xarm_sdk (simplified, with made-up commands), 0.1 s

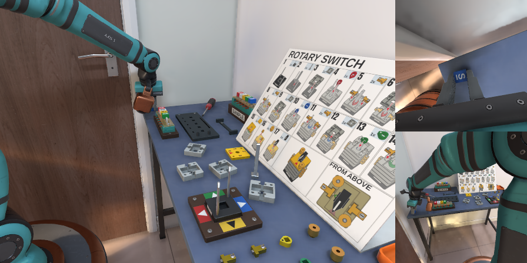R 472 501 797, 1 31 -95, 100 -2 0, 23. Camera 488 -516 1119, 17 90 -40, 98 -19 0
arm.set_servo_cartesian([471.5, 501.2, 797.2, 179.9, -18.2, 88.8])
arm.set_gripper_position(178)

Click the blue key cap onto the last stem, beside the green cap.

arm.set_servo_cartesian([471.6, 501.4, 814.6, 179.8, -18.2, 88.8])
arm.set_gripper_position(93)
